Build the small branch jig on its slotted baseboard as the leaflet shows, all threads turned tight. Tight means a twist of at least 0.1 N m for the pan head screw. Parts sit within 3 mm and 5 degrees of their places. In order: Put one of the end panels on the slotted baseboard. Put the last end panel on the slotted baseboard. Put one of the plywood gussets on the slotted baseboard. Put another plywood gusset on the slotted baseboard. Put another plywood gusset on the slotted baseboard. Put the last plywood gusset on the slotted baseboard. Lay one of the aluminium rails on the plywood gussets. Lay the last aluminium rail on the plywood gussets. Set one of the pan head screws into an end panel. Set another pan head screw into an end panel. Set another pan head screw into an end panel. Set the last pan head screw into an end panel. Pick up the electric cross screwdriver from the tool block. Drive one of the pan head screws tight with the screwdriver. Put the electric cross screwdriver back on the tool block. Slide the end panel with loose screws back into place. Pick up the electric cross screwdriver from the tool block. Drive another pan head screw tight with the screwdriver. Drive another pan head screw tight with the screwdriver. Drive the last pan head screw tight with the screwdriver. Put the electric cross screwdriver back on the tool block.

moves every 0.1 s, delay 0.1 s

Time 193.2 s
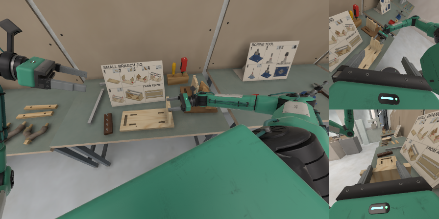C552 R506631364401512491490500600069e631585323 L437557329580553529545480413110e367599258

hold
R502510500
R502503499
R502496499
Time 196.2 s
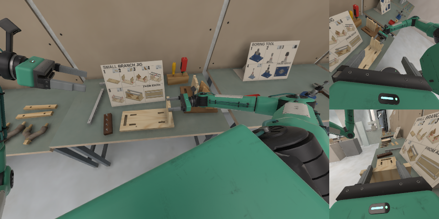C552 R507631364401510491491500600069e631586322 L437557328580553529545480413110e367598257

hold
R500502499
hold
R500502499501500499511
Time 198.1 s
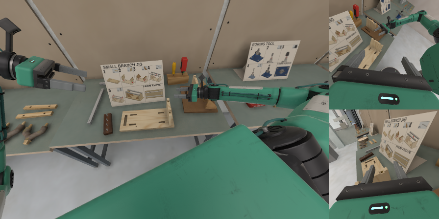C552 R521620381409528530533508594056e640569316 L437557328580553529545479413110e367598257

R537497535493529491500
R536499531494528493497
R538501530494529493500
R541504529494531493500
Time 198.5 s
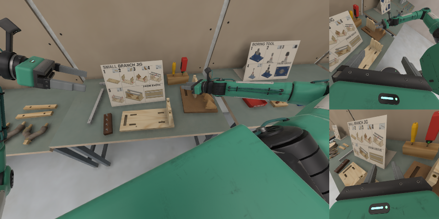C552 R536619396433542561570510570045e643561312 L437557328580553529545479413110e367598257

R544508527494532493500
R544511524495532493500
R540515520495530493500e494524506
R533517515496526494500
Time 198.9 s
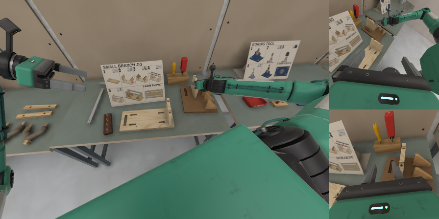C552 R555622408471553579595506531045e643561313 L437557328580553529545479413110e367598257

R524517510497520496500
R516513507499515497500
R508509503500509498500
R502503500
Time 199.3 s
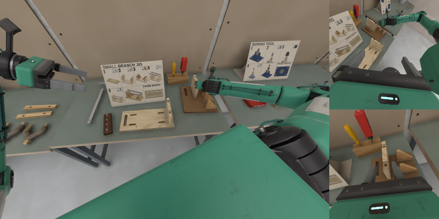C552 R564629412496557582600501505045e640570315 L437557328580553529545479413110e367598257

hold
hold
R499510509499500498500
R498520520499501497500
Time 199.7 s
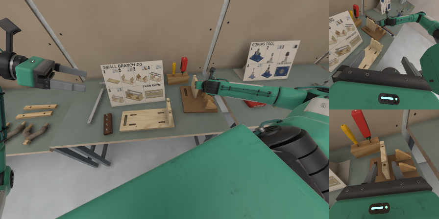C552 R564629412497557582600500503045e639572315 L437557328580553529545479413110e367598257

R498523524
R499520522500500499500
R499518519
R499516517
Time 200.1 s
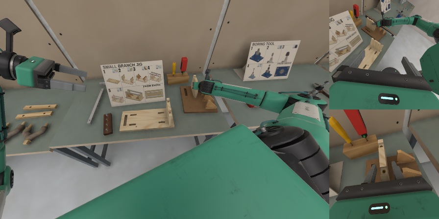C552 R564640422499558581600498503045e634583319 L437557328580553529545479413110e367598257

R499510510
hold
hold
R500498498500500500460
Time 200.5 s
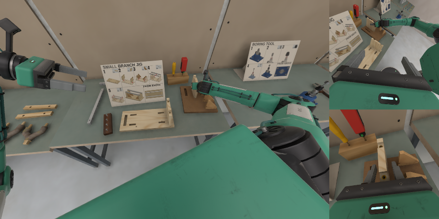C552 R564644426499558581600498503045e630587320 L437557328580553529545479413110e367598257

R500498499500500500460
R500499500500500500460
R500499499500500500480
hold
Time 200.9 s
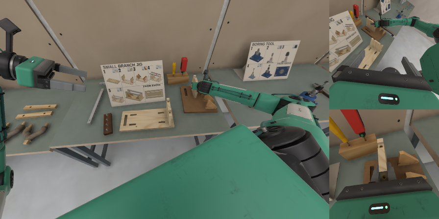C552 R564643426499558581600498503018e631587321 L437557328580553529545479413110e367598257

hold
R500488498
R497477497501500500500
R483467488503500501500
R467465477505500503500
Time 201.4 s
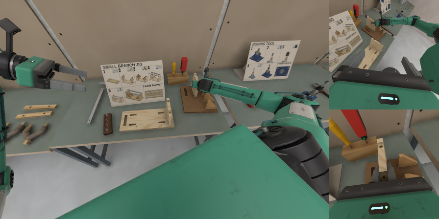C552 R563638426499558582600498503018e631585320 L437557328580553529545479413110e367598257

R456466472508499505500
R451470471511499508500
R449474470514498510500
R448476470516498511500
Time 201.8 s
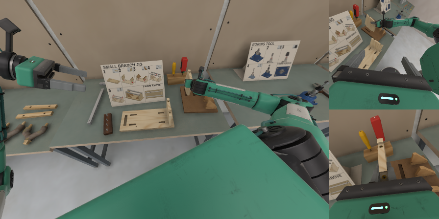C552 R544625415493546588600506504018e630588321 L437557328580553529545479413110e367598257

R448476471517498511500
R447478471516498512500
R446480470514498511500
R447482470512498509500
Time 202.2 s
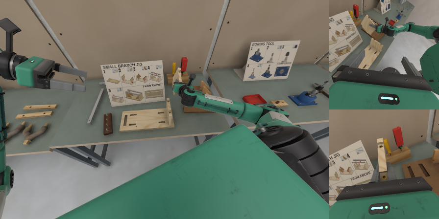C552 R522616403485523596597521510018e620603321 L437557328580553529545479413110e367598257

R447485470508498506500
R446488470503498504500
R446490471499499501500
R445493470497499498500
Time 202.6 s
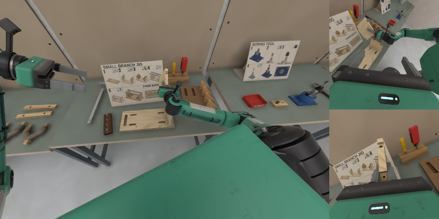C552 R499611390481514597595528514018e602619323 L437557328580553529545479413110e368598257

R445495470494498495500
R445498471491498493500
R445501471489499491500
R446504471488500490500
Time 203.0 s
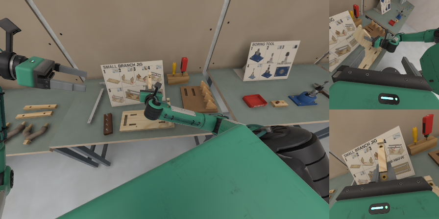C552 R476610379482525595597521513018e576628326 L437557328580553529545479413110e368598257

R446508470488500490500
R447512470488499490500
R449517472489499491500
R452523473490500492500
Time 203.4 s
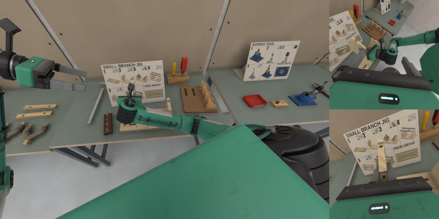C552 R453614366487545589599508511018e546630326 L437557328580553529545479413110e368598257

R458532476491500494500
R466540480492500495500
R479544486495500497500
R490541492497500499500
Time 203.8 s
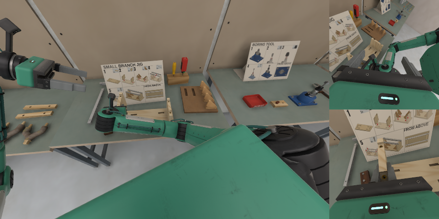C552 R436629357492556582600500509018e528631320 L437557328580553529545479413110e368598257

R498525497
hold
hold
hold
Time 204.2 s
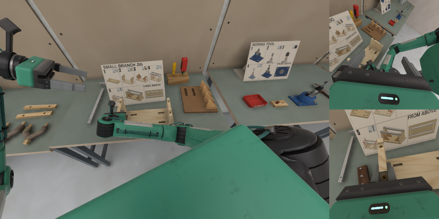C552 R435638356493558581600500509018e527633316 L437557328580553529545479413110e368598257

hold
hold
R503498501
hold
hold
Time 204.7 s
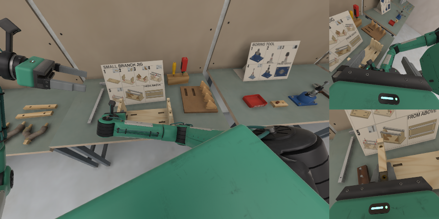C552 R435638356493558581600500509018e528633316 L437557328580553529545479413110e368598257

hold
R503501498501500499500
R504503496
R503505497
R502506499
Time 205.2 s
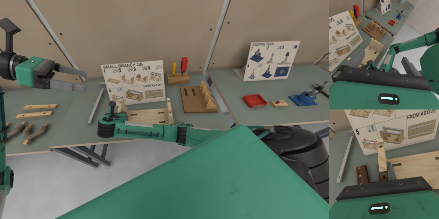C552 R436639356493557582600499509018e528634316 L437557328580552529545479413110e368598257

R502508499
R502508499
R502505499
hold
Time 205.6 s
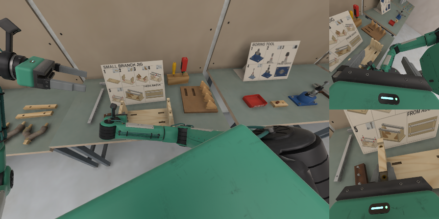C552 R436643355493557582600499509018e529634315 L437557328580553529545479413110e368598257

hold
R501499500500500499527
hold
R501499499500500500500
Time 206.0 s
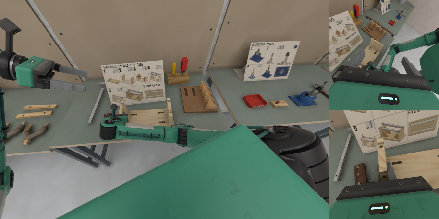C552 R436643356493557582600499509028e529635315 L437557328580553529545479413110e368598257

hold
hold
hold
hold
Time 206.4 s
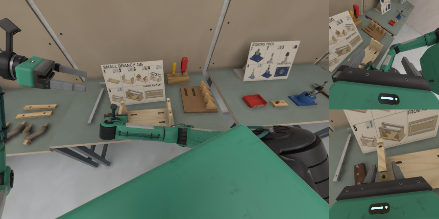C552 R436643355493557582600499509045e529635315 L437557328580553529545479413110e368598257

hold
hold
hold
R503488488
R504476475
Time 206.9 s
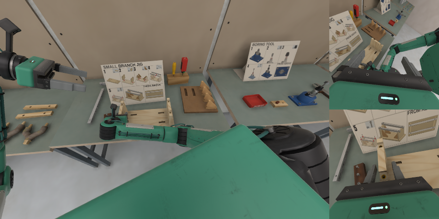C552 R436643355493557582600498509045e529635315 L437557328580553529545479413110e368598257

R505470468
R510469470500498500500
R526470481501492500500
R543474494502487500500
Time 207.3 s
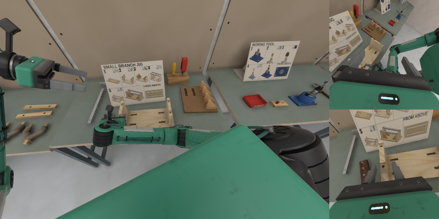C552 R439630343491557582599499512045e527635314 L437557328580552529545479413110e368598257

R554481506502485499500e563503519
R557488514503485499497
R558493519503486499500
R557496520504487499500
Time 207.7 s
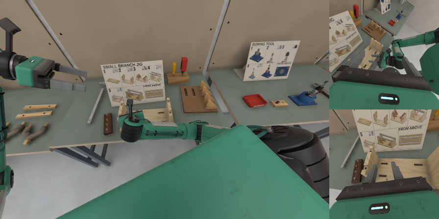C552 R460624346473555579594497533042e551635321 L437557328580553529545479413110e368598257

R557497520504487499500
R557498520504486499500
R556499520504486499500
R556501519503487498497
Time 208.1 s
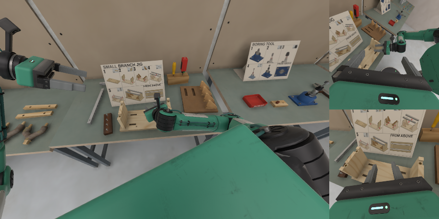C552 R484623355459551575586494551042e589625325 L437557328580553529545479413110e368598257

R556501518502486498500
R556502518502486498500
R555503518501486498500
R555503517500485498500
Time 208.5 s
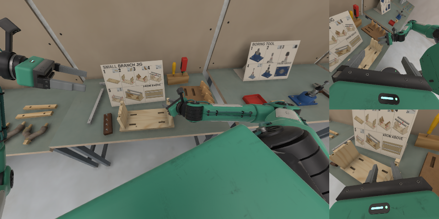C552 R508624363446551567574490567039e626596321 L437557328580553529545479413110e367598257

R554504516499485499500
R554504515499485499500
R554505515498484499500
R553505513498484499500
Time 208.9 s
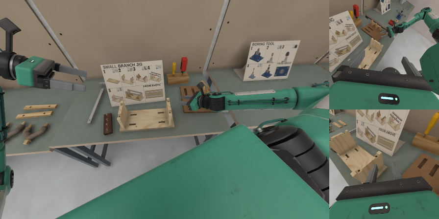C552 R531626371434553553557490581039e644559311 L437557328580553529545479413110e367598257

R550506511497485499500
R547506508497486499500
R547507507497487499500
R550508508497485499500
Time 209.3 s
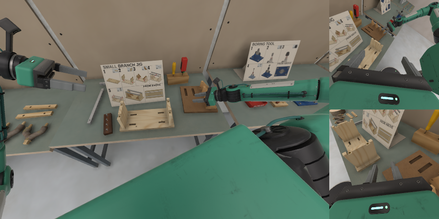C552 R552629376425555536539493592039e647544304 L437557328580553529545479413110e367598257

R554510510497484499500
R556512510497483500500
R555514508497484500500
R548516506498485500500
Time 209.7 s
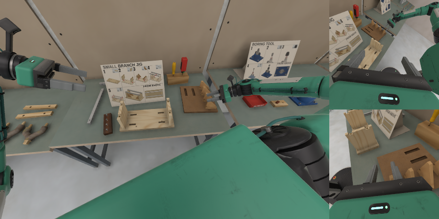C552 R575634380419557515516498599039e647544303 L437557328580553529545479413110e367598257

R538517505499487500500
R526516503499490499500
R515512501499493499500
R505506499
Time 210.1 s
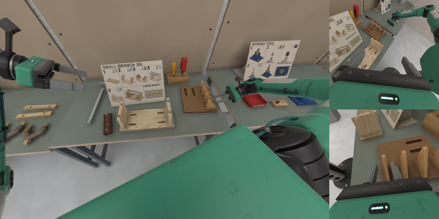C552 R590641382418558499499500600039e645552308 L437557328580553529545479413110e367598257

hold
hold
hold
hold
hold
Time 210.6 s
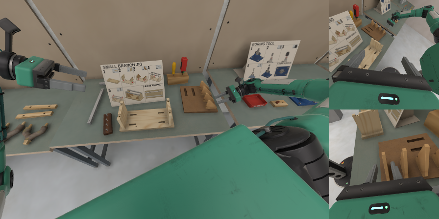C552 R591642382418558498498500600039e645554309 L437557328580553529545479413110e367598257

R498499498
hold
hold
hold
R493510500
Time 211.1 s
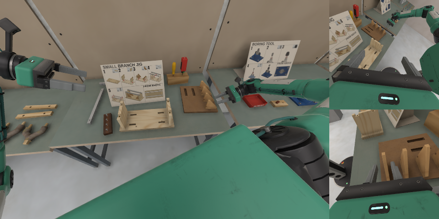C552 R591642382418558498498500600039e645554309 L437557328580553529545479413110e367598257

R486520500501499499500
R483524500
R485522500
R486521499
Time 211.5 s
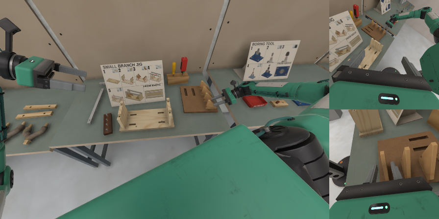C552 R586649383419558498497500600039e643559311 L437557328580553529545479413110e367598257

R488519498
R492511498
hold
hold
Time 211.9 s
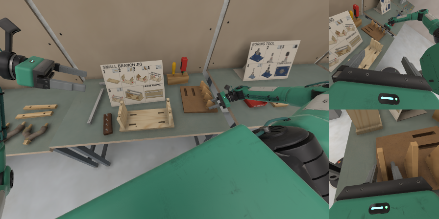C552 R582657382419558497497500600039e641565314 L437557328580553529545479413110e367598257

R500498499500500500461
R500499499
hold
hold
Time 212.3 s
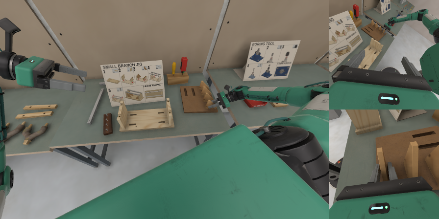C552 R582657383419558497497500600012e641565314 L437557328580553529545479413110e367598257

hold
hold
R499489499
R497476499
R490460502498503502500
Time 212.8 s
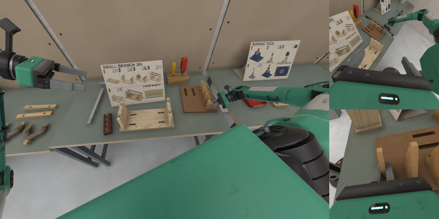C552 R582656382419558497497500600011e642564313 L437557328580553529545479413110e367598257

R480450505495506505500
R471446505493508508500
R464449502493510510500
R457452499494512513500
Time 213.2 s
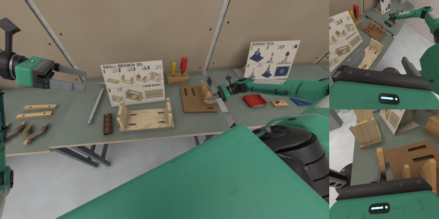C552 R574637385415553500504506600011e644556310 L437557328580553529545479413110e367598257

R453456496494514514500
R449461494495514515500
R446467492497513515500
R444474489498512513500
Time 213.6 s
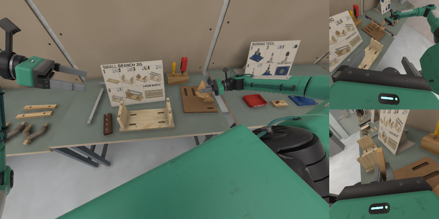C552 R555619384408537514521517596011e646551308 L437557328580553529545479413110e367598257

R443479487499511511500
R443485485501508509500
R442491483502506506500
R442497482503502502500
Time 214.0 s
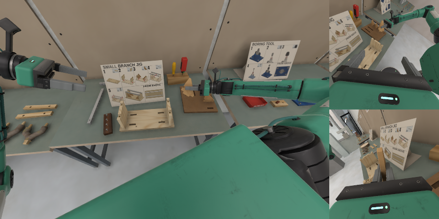C552 R531610380406522528532523592011e644555310 L437557328580553529545479413110e367598257

R442502480503499498500
R445505480504496495500
R449508480505494493500
R456509481505493493500
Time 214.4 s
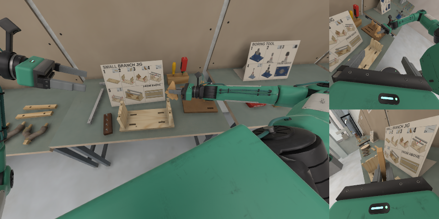C552 R507611373407522528532518593011e637569319 L437557328580553529545479413110e367598257

R463510483504493492500
R468511484504492492500
R464514483504490491500
R458519480505488489500
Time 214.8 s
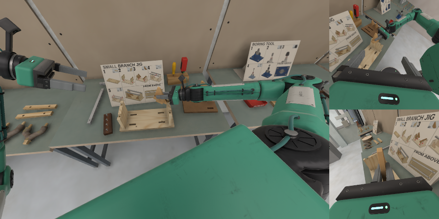C552 R490615366407530520524509597011e626569332 L437557328580553529545479413110e368598257

R454523479505487487500
R452527477504486486500e433474545
R452531476502487487500e427478540
R454533476501488489500e425486532
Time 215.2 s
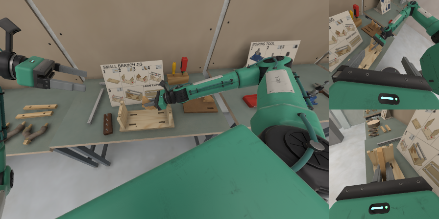C552 R471625358411545505506500600011e604560351 L437557328580553529545479413110e368598257

R457535478501491491500e431499523
R461536480500494494500e443515514
R468534484500497496500
R476529490
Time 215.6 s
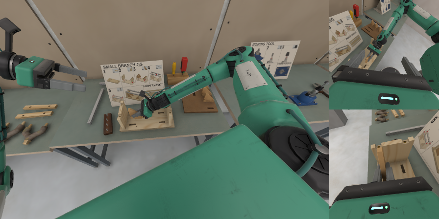C552 R453641349418556493491500600011e577560361 L437557328580553529545479413110e368598257

R486521495500500500500
R494510498
hold
hold
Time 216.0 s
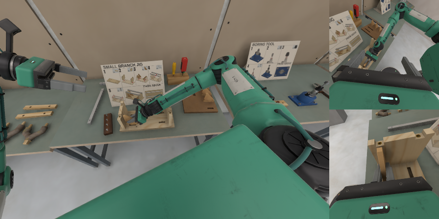C552 R445650346418557492490500600011e568569361 L437557328580553529545479413110e368598257

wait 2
R501499500
R502499500
R502499500
hold
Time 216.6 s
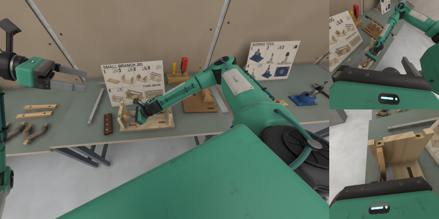C552 R446650347418557492490500600011e569569361 L437557328580553529545479413110e368598257

hold
R497503501
R493507502
R492508501501500499500
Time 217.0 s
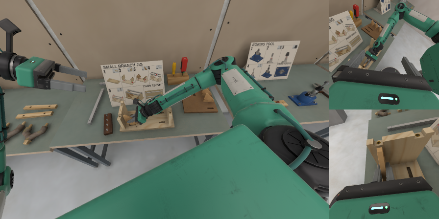C552 R445651347418557492490500600011e568569361 L437557328580553529545479413110e368598257

R493507500
R497507501
R499508500
R500509499
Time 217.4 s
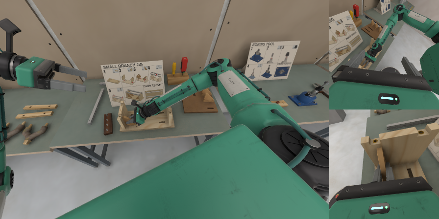C552 R443655348419558493490499600011e565571361 L437557328580553529545479413110e368598257

R500509500
R500505500
hold
hold
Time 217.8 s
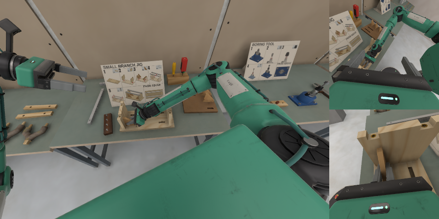C552 R442658348419558493490499600011e564574361 L437557328580553529545479413110e368598257

hold
R500502499500500500527
hold
R500501499
hold
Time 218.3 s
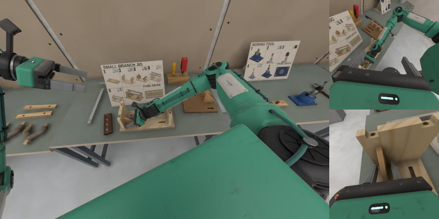C552 R442658348419558492490499600038e564574361 L437557328580553529545479413110e368598257

hold
hold
hold
R509485500
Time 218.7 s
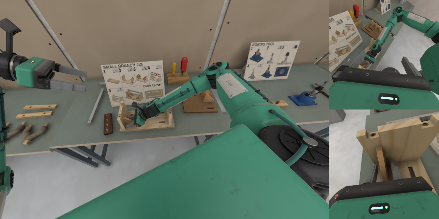C552 R442658348419558493490499600038e564574361 L437557328580553529545479413110e368598257

R518470501500500501500
R525458502499500505500
R530455503497500510500
R536455507497501515500
